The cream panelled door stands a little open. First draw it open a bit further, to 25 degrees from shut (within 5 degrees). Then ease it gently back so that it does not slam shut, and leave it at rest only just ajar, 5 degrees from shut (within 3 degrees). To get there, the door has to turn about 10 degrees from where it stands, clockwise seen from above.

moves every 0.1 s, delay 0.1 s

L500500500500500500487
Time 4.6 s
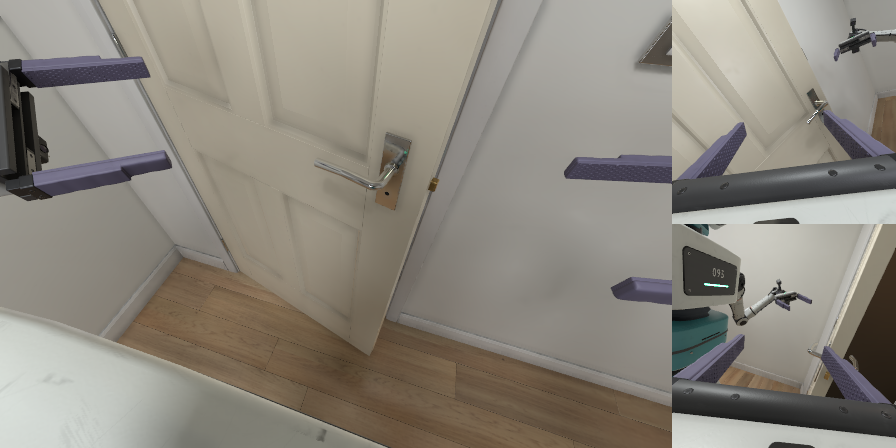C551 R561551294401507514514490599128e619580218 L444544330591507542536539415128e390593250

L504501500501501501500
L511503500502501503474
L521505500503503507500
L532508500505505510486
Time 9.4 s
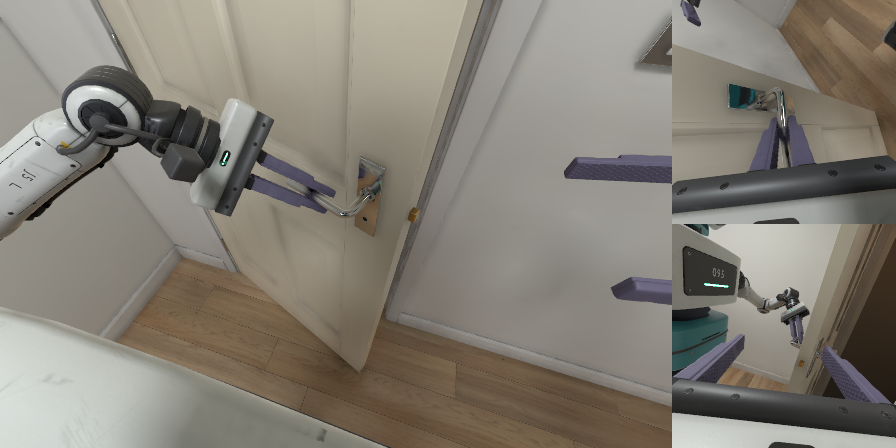C551 R561551294401507514514490599128e618580218 L495578324576564515454568442016e383566285

L482500484501504501500
L484500487501503501500
L489500492501502501500
L494500496
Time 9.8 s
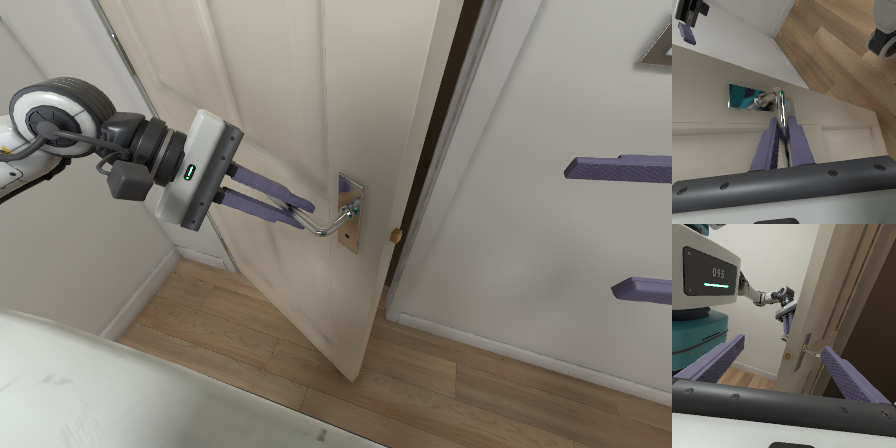C551 R561551295401507514514490599128e618580218 L488578317577563510451568445016e374558276

L497500499500501502500
hold
L499500501501500501500
hold
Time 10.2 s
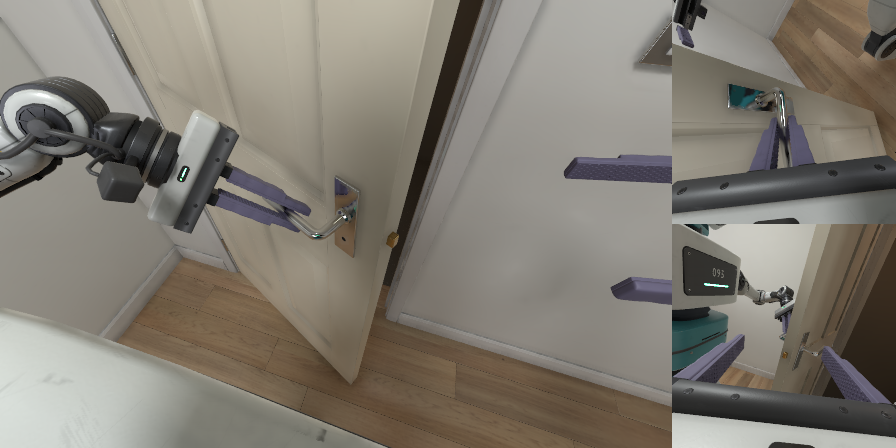C551 R561551295401507514514490599128e618580218 L487578316576564509450567445016e373556275

hold
L501500503
L504500506501499501500
L508500510501498500500
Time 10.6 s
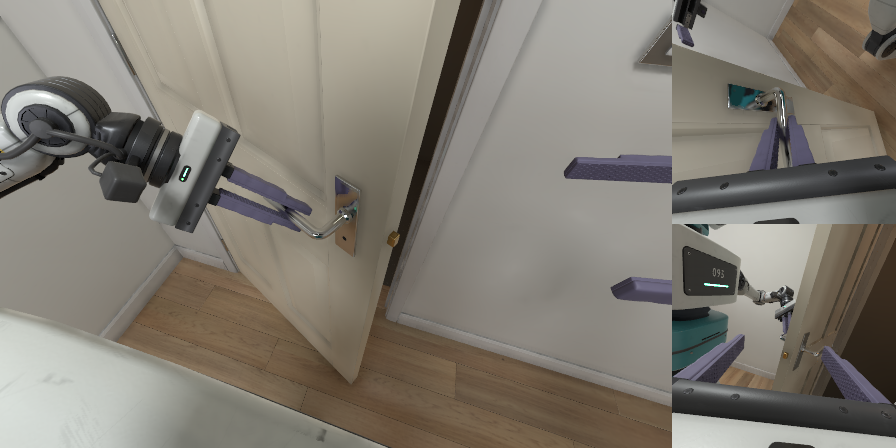C551 R561551295401507514514490599128e619580218 L488578317576564510451567445016e373556275

L512500514501497500500
L516500519501496500500
L519500522500496500500
L519500523500496500500
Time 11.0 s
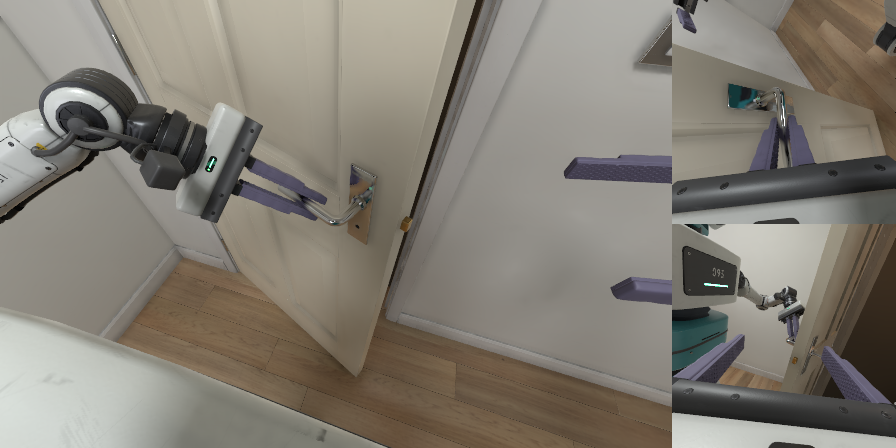C551 R561551295401507514514490599128e619580218 L494578323575565515453567442016e379562282

L518500522501496499500
L517500521501496499500
L517500522501496500500
L517500523501496500500
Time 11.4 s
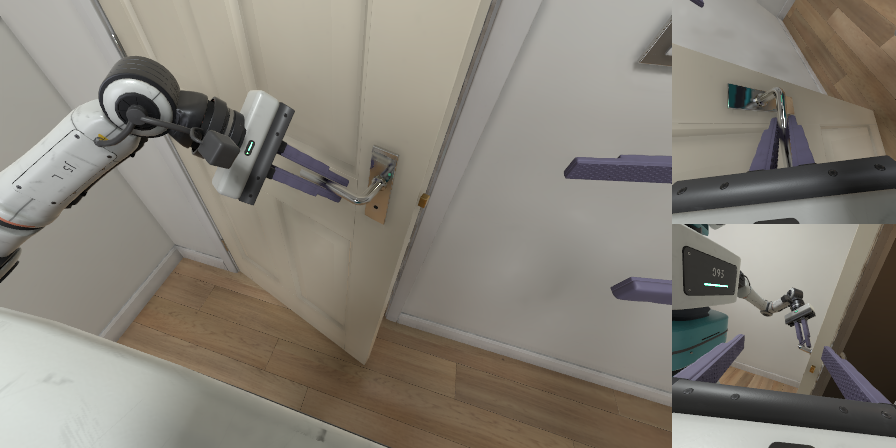C551 R561551295401507514514490599128e619580218 L502578333574565520458567439016e390569292

L517500523501496499500
L516500523501496499500
L516500523501496500500
L516500523500496500500
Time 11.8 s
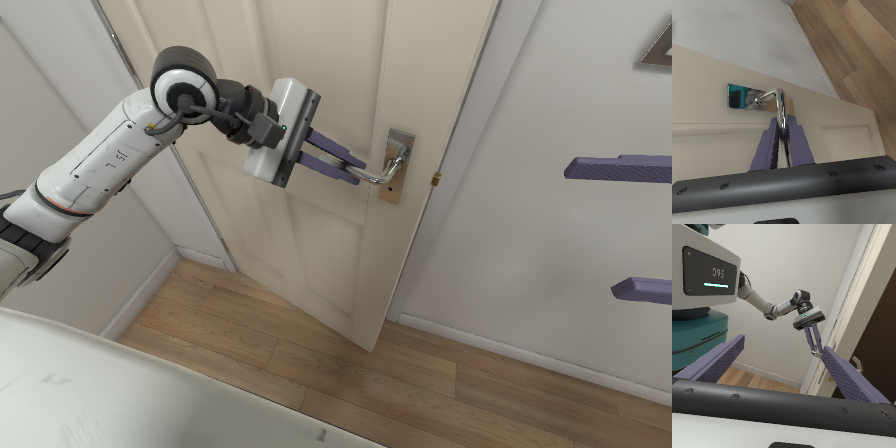C551 R561551295401507514514490599128e619580218 L509578343572565526463567436016e400571299

L515500523500497500500
L514500522501497499500
L513500521501497499500
L511500519501497500500
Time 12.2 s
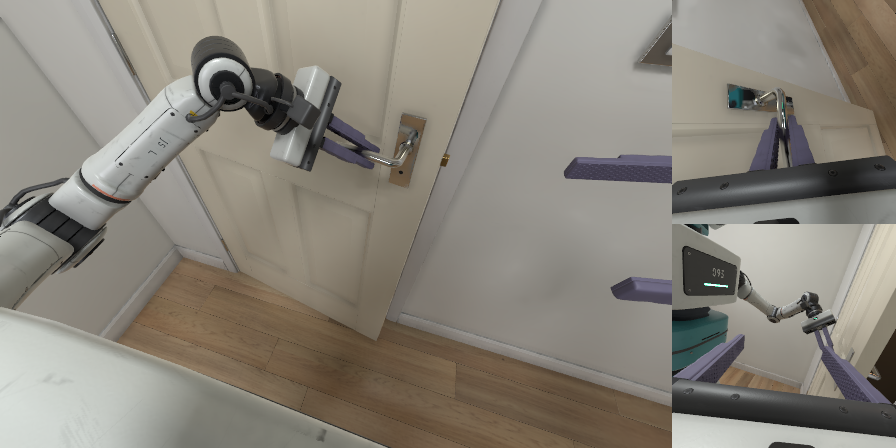C551 R561551295401507514514490599128e619580218 L515578353570565530467567433016e408572304

L510500517501497500500
L508500515501498500500
L507500512501498500500
L506500510
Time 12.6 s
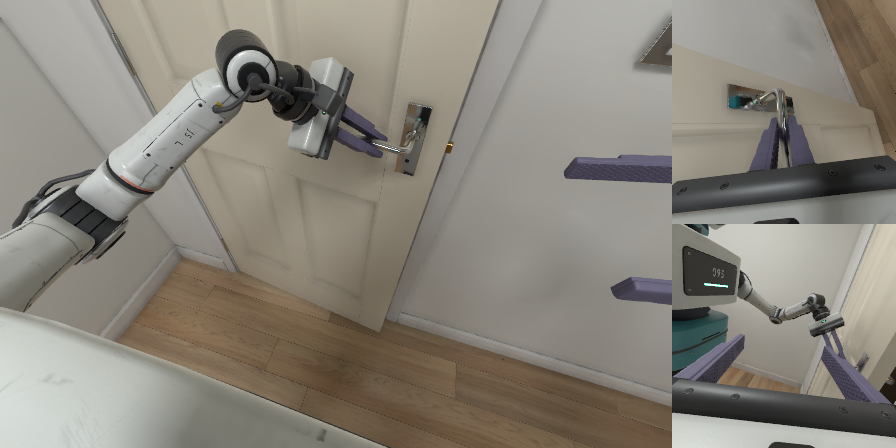C551 R561551295401507514514490599128e619580218 L519578361568565534471567432016e415571307

L504500507501499500500
L503500505
L502500502
L501500501
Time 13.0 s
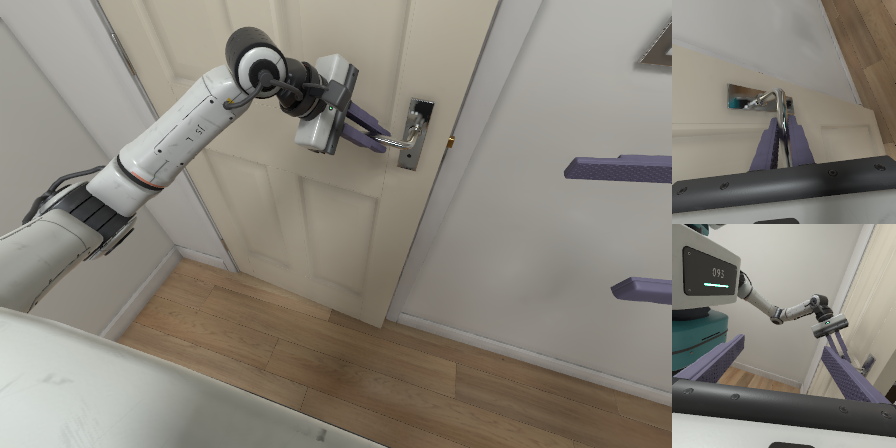C551 R561551295401507514514490599128e619580218 L521578364568565536472567431016e417571309

L501500500
hold
hold
L501500500500501500533
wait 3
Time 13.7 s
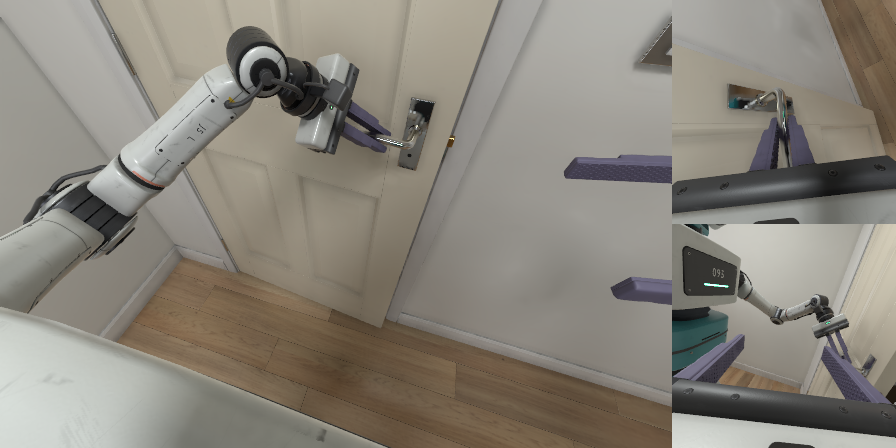C551 R561551294401507514514490599128e619580218 L521578364568565535472567431019e418571309

hold
hold
L498498499
L494495497
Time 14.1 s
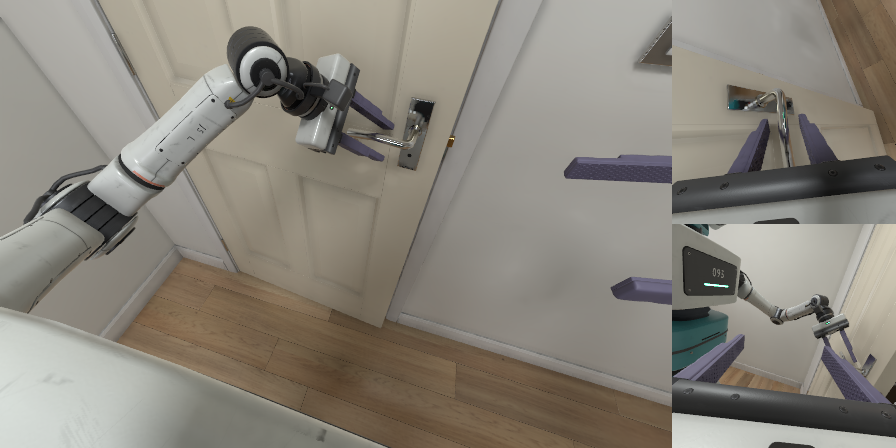C551 R561551294401507514514490599128e619580218 L521578364568565535472567432049e418571309

L488489494500500500540
L481482491500500500540
L474476488500500500540
L470472485500500500540e478490495
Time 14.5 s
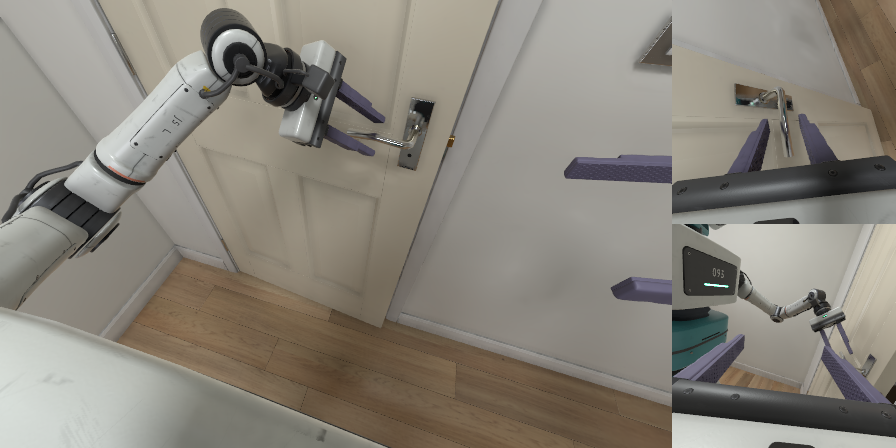C551 R561551294401507514514490599128e618580218 L514571360568564535472567432050e413569308

L469471484500500500540e478489494
L469471484500500500540e478487494
L474476487500500500539
L482484491
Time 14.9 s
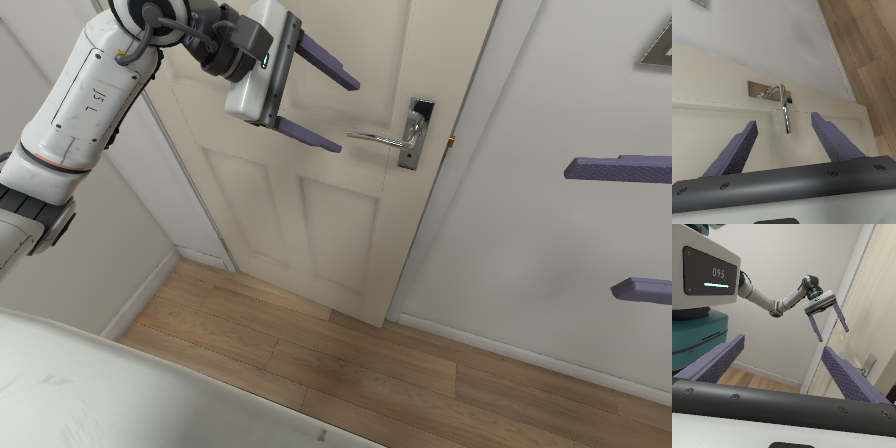C551 R561552295401507514514490599128e619580218 L501558353568564536472568432089e403564305

L491491495
hold
L499499500
hold
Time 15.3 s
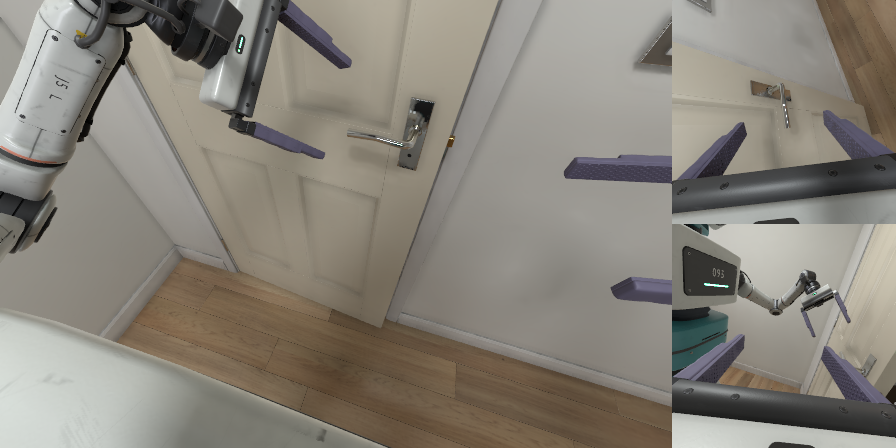C551 R561551295401507514514490599128e618580218 L497555351568564536472568432128e400561304

hold
hold
hold
hold
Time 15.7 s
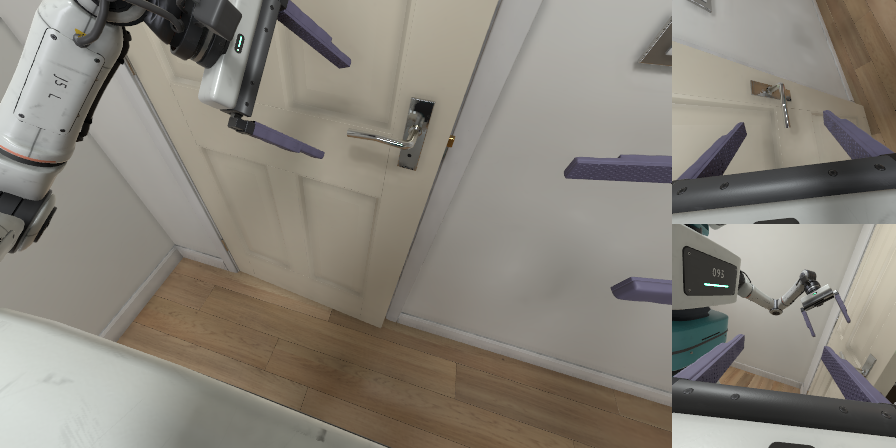C551 R561551295401507514514490599128e619580218 L497555351568564536472568432128e399561304

hold
hold
hold
hold
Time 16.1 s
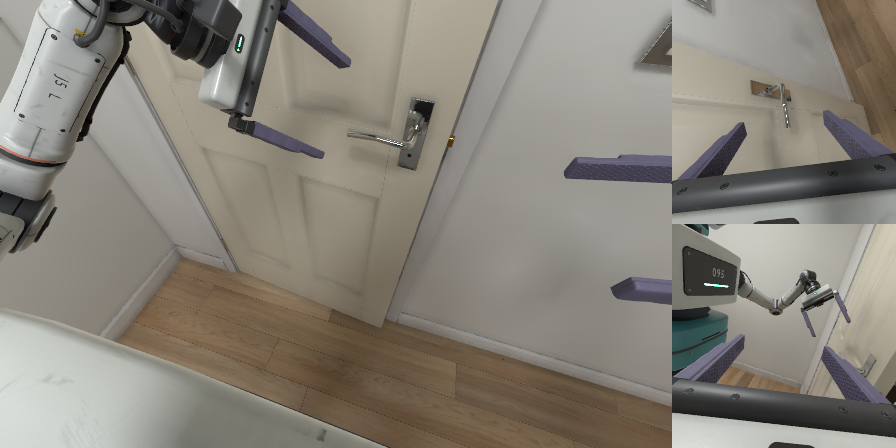C551 R561551295401507514514490599128e619580218 L497555351568564536472568432128e399561304

done
